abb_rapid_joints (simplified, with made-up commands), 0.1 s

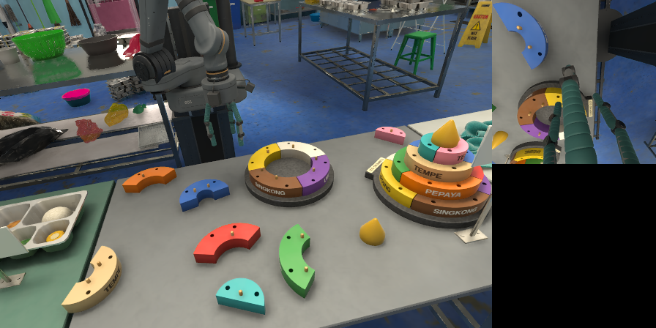R joints 40 -90 15 138 -7 30 94, 340 91 135, 1 2 -100, -79 -61 -2, 88. Torso joints 776. Base. Camera 1134 49 582, -81 9 -57, 18 98 -10
MoveAbsJ [40.3,-90.1,15.1,137.9,-6.7,30.0,93.8], v10, fine, tool0;
g_MoveTo 88.4;
Set_torso [776.2];
Set_base [0.0,0.0,0.0];

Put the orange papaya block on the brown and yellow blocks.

MoveAbsJ [45.4,-88.7,7.8,142.2,-7.9,33.9,90.4], v300, fine, tool0;
